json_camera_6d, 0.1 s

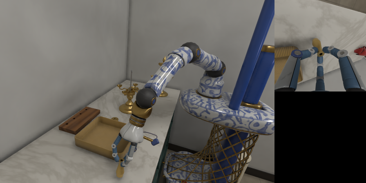R -57 259 574, -36 93 6, -60 -18 -78, 17, tips 0 -16 146, 15 8 146, -15 8 146. Base. Camera 555, 7 -92 -39
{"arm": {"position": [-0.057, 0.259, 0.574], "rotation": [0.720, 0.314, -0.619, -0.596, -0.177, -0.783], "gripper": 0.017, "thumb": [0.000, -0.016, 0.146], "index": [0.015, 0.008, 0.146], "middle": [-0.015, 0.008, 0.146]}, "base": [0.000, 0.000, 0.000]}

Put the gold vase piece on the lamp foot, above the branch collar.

{"arm": {"position": [-0.055, 0.226, 0.589], "rotation": [0.689, 0.324, -0.648, -0.624, -0.189, -0.758], "gripper": 0.002, "thumb": [0.000, -0.006, 0.141], "index": [0.003, 0.003, 0.140], "middle": [-0.003, 0.001, 0.139]}, "base": [0.000, 0.000, 0.000]}
